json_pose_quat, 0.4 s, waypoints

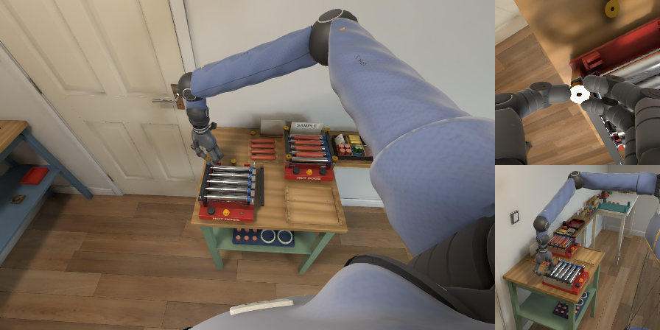R 798 -75 103, 0 0 -100, -79 -61 0, 12, tips 0 -19 158, 15 16 160, -15 15 160. Base. Head -19 51. Camera 131 -29 866, 59 -20 -78, -33 -94 0
{"arm": {"position": [0.798, -0.075, 0.103], "rotation": [0.001, 0.897, -0.442, 0.000], "gripper": 0.012, "thumb": [0.000, -0.019, 0.158], "index": [0.015, 0.016, 0.160], "middle": [-0.015, 0.015, 0.160]}, "base": [0.000, 0.000, 0.000], "head": [-0.333, 0.887]}

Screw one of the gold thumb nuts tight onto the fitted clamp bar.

{"arm": {"position": [0.799, -0.077, 0.102], "rotation": [0.001, 0.646, -0.763, 0.001], "gripper": 0.000, "thumb": [0.000, -0.013, 0.155], "index": [0.015, 0.010, 0.157], "middle": [-0.015, 0.009, 0.158]}}
